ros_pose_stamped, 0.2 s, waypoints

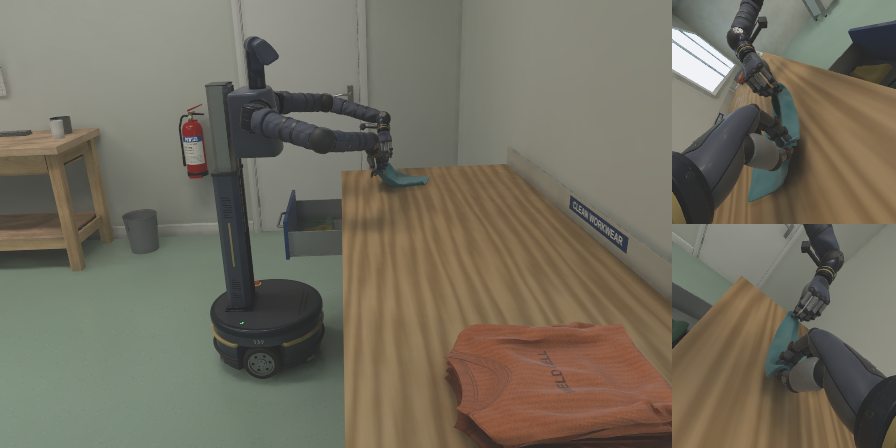R 530 -13 883, 11 22 -97, 13 96 24, 0, tips 15 42 123, 21 56 125, 4 55 124, -13 52 121, -28 54 109. L 567 199 887, 8 -25 -96, 15 96 -24, 4, tips 15 -40 123, 21 -59 125, 4 -58 125, -12 -53 122, -28 -55 109. Base. Camera 479 -2319 1490, -5 94 -34, 100 4 -4
right_pose: {position: {x: 0.5297, y: -0.0128, z: 0.8828}, orientation: {x: 0.071, y: 0.990, z: 0.116, w: 0.046}}
right_gripper: {position: 0.0000}
right_thumb: {thumb_x: 0.0155, thumb_y: 0.0422, thumb_z: 0.1232}
right_index: {index_x: 0.0207, index_y: 0.0563, index_z: 0.1251}
right_middle: {middle_x: 0.0036, middle_y: 0.0552, middle_z: 0.1242}
right_ring: {ring_x: -0.0126, ring_y: 0.0516, ring_z: 0.1215}
right_little: {little_x: -0.0279, little_y: 0.0535, little_z: 0.1091}
left_pose: {position: {x: 0.5667, y: 0.1994, z: 0.8869}, orientation: {x: 0.071, y: 0.988, z: -0.125, w: 0.050}}
left_gripper: {position: 0.0036}
left_thumb: {thumb_x: 0.0149, thumb_y: -0.0398, thumb_z: 0.1231}
left_index: {index_x: 0.0206, index_y: -0.0591, index_z: 0.1252}
left_middle: {middle_x: 0.0041, middle_y: -0.0577, middle_z: 0.1247}
left_ring: {ring_x: -0.0123, ring_y: -0.0535, ring_z: 0.1217}
left_little: {little_x: -0.0278, little_y: -0.0555, little_z: 0.1092}
base: {forward: 0.0000, left: 0.0000, turn_left: 0.000}

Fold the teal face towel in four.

right_pose: {position: {x: 0.5198, y: -0.0182, z: 0.9072}, orientation: {x: 0.052, y: 0.987, z: 0.147, w: 0.035}}
right_thumb: {thumb_x: 0.0173, thumb_y: 0.0557, thumb_z: 0.1175}
right_index: {index_x: 0.0207, index_y: 0.0488, index_z: 0.1216}
right_middle: {middle_x: 0.0041, middle_y: 0.0530, middle_z: 0.1231}
right_ring: {ring_x: -0.0126, ring_y: 0.0523, ring_z: 0.1215}
right_little: {little_x: -0.0278, little_y: 0.0539, little_z: 0.1091}
left_pose: {position: {x: 0.5466, y: 0.1983, z: 0.9093}, orientation: {x: 0.053, y: 0.986, z: -0.152, w: 0.037}}
left_gripper: {position: 0.0000}
left_thumb: {thumb_x: 0.0154, thumb_y: -0.0436, thumb_z: 0.1219}
left_index: {index_x: 0.0204, index_y: -0.0545, index_z: 0.1238}
left_middle: {middle_x: 0.0042, middle_y: -0.0557, middle_z: 0.1240}
left_ring: {ring_x: -0.0123, ring_y: -0.0534, ring_z: 0.1217}
left_little: {little_x: -0.0276, little_y: -0.0562, little_z: 0.1092}
